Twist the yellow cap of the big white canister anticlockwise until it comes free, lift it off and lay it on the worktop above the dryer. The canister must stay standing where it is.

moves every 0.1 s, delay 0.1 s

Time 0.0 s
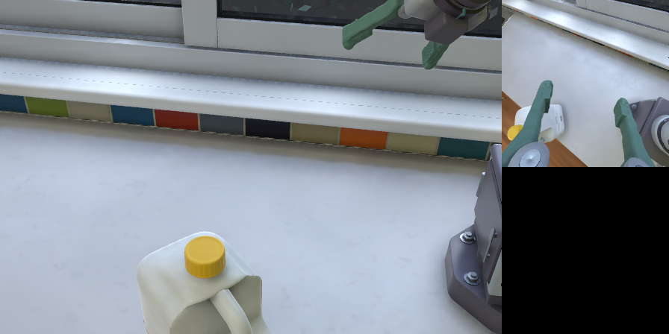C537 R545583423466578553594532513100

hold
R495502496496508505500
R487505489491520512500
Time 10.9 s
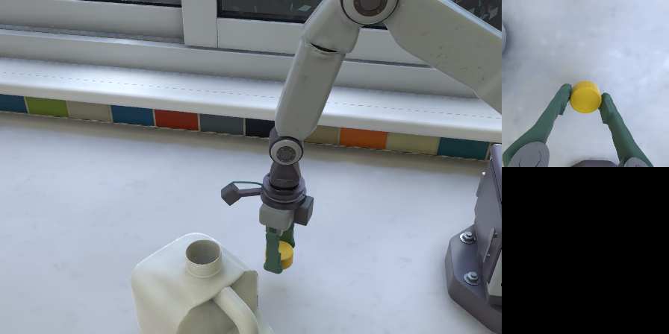C537 R516680425500600500540500592046

R500521500
R500513500
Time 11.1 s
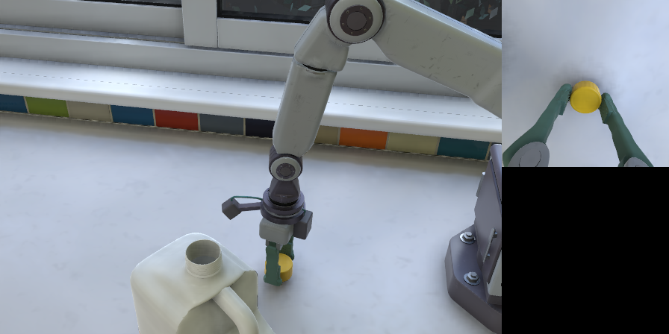C537 R516686425500600500540500592046

R500508500
R500504500
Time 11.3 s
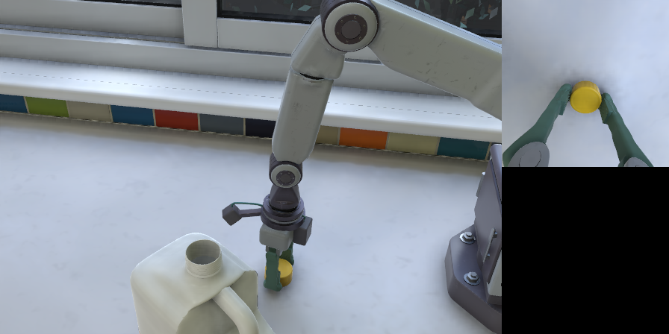C537 R515688425500600500540500592046

hold
hold
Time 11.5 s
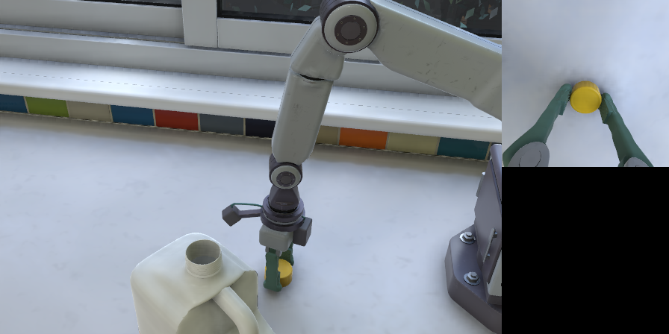C537 R515688425500600500540500591046

R500503500499500500534
hold
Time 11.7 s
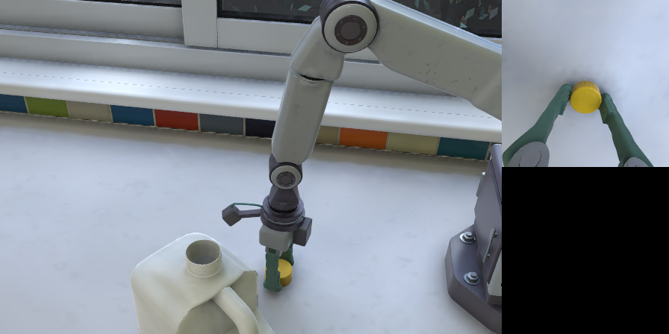C537 R515688425500600500540500591046

hold
hold
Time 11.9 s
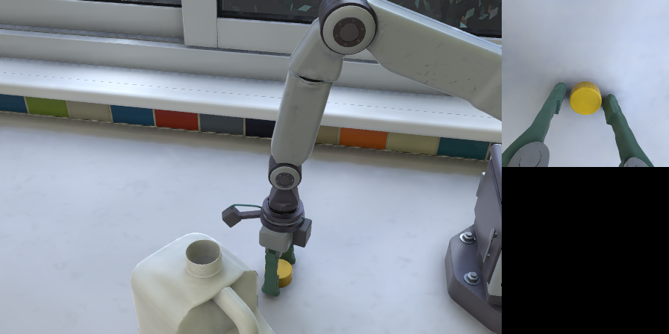C537 R515689425500600500540500591072

hold
hold
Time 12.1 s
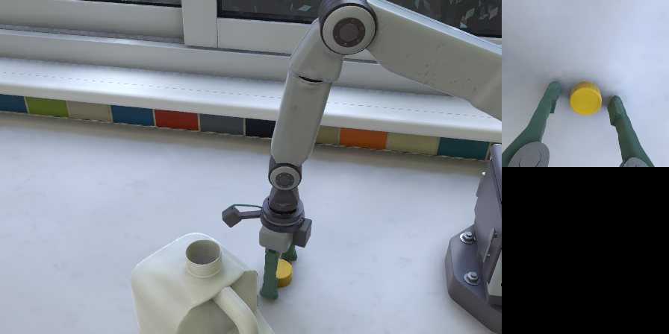C537 R515689425500600500540500591080

R500494500
R500484500
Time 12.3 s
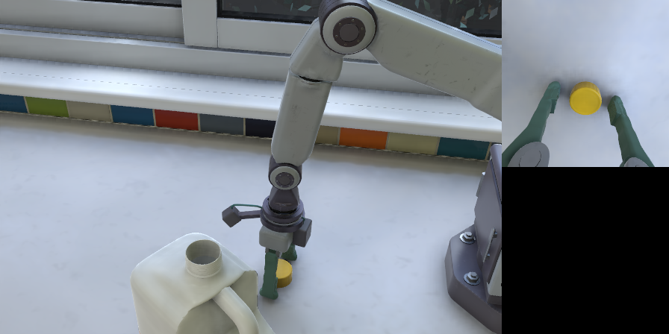C537 R515689425500600500540500591080

R495472500501500503500
R487463501501500508500
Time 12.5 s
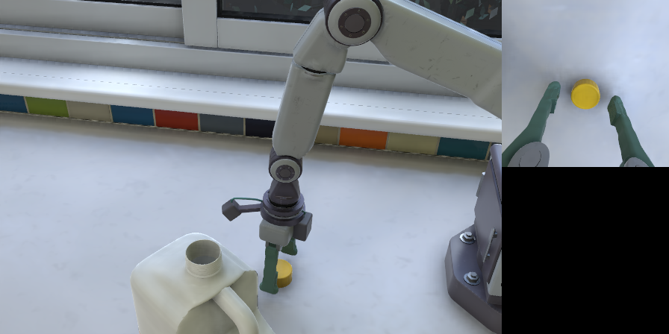C537 R515684425499600500540501591080

R480458501501500513500
R476457501501500517500
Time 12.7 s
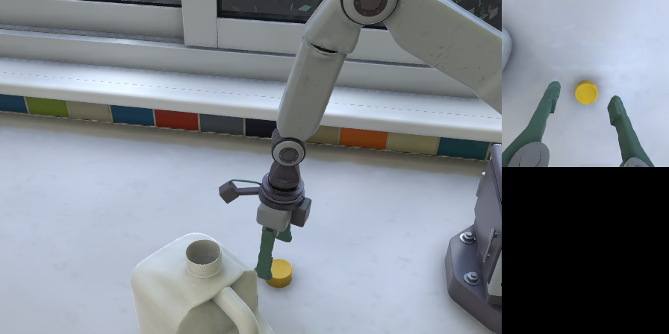C537 R512675425491600501540503591080

R475458501501499518500
R474459502501500518500
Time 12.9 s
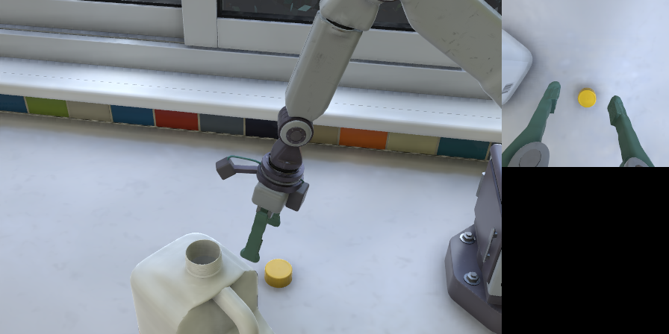C537 R506666425477597502539508592080

R475464502500500518500
R477471501501500518500
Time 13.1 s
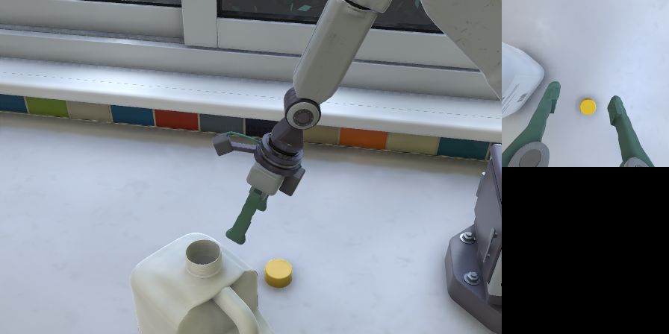C537 R500657426464593502538513592080

R483481501501500513500
R492492501501500506500
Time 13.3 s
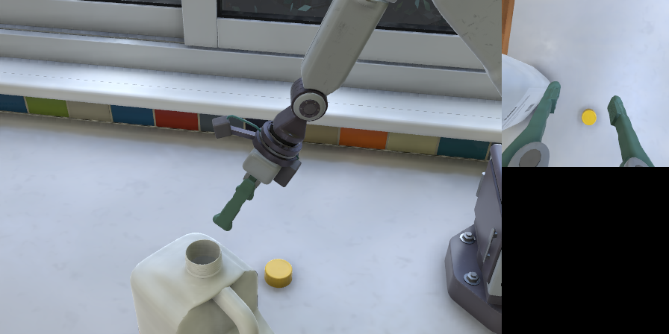C537 R495651426453588503536517592080

hold
R500500500
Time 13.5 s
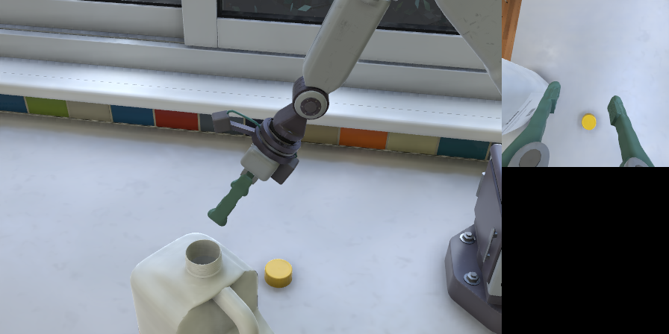C537 R494650426450587503535517592080

hold
hold
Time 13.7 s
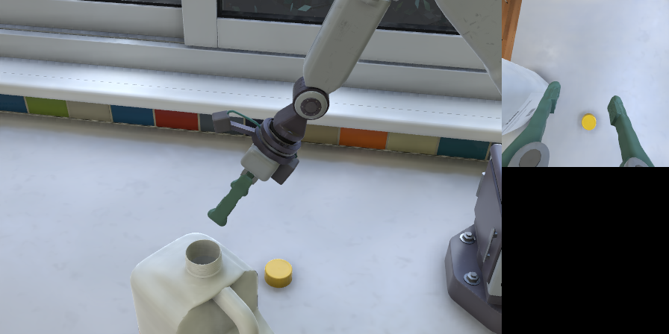C537 R494650426450587503535517592080

hold
hold
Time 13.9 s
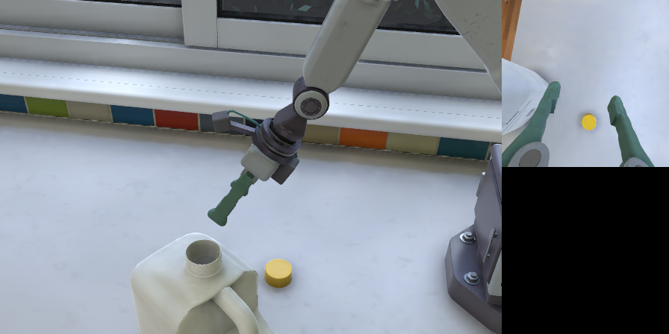C537 R494650426450587503535517592080

hold
hold
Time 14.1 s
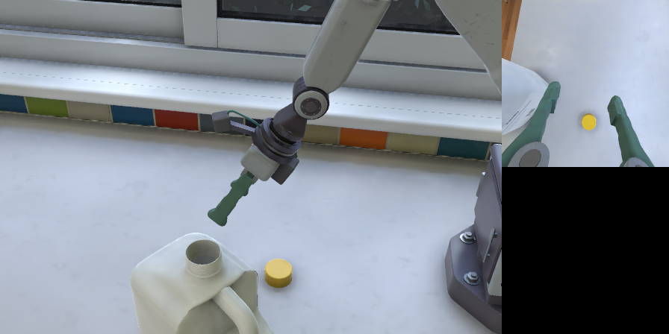C537 R494650426450587503535517592080

hold
hold
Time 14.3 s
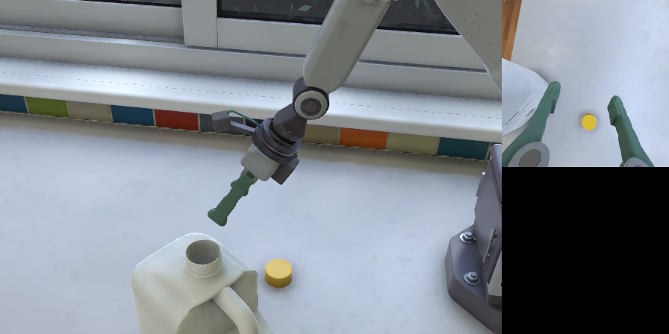C537 R494650426450587503535517592080

done
